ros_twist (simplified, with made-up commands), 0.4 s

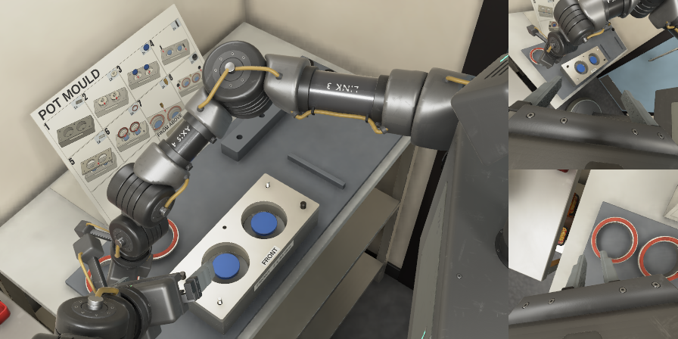R 645 -95 909, 35 7 -93, 20 -98 0, 26. L 459 36 1234, -4 -75 -66, -92 -24 32, 110. Base. Camera 223 426 2001, 17 -61 -78, -97 -26 -1

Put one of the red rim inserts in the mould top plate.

right_twist: {linear: {x: 0.040, y: 0.004, z: -0.093}, angular: {x: 0.01, y: -0.02, z: 0.00}}
right_gripper: {position: 0.026}
left_twist: {linear: {x: 0.000, y: 0.000, z: 0.000}, angular: {x: 0.00, y: 0.00, z: 0.00}}
left_gripper: {position: 0.110}
cmd_vel: {linear: {x: 0.000, y: 0.000}, angular: {z: 0.000}}
